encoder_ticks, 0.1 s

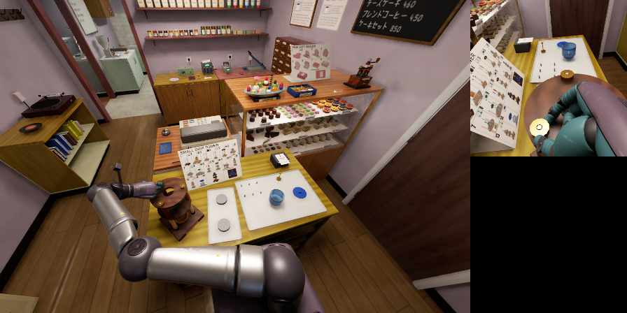R joints -68 89 -75 35 25 94 158, 587 361 320, 62 -22 -75, -33 -95 1, 8, tips 17 31 123, 15 63 125, 7 45 63, -10 43 56, -22 41 51. Torso joints 908. Base. Camera 20 133 977, 68 -22 -70, -30 -95 0
1279,3057,1194,2450,2330,3122,3848,8,17,31,123,15,63,125,7,45,63,-10,43,56,-22,41,51,908,0,0,2048

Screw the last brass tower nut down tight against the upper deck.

1210,3041,1191,2584,2319,2992,3779,0,25,70,103,24,25,103,7,45,63,-10,43,56,-21,41,51,908,0,0,2048
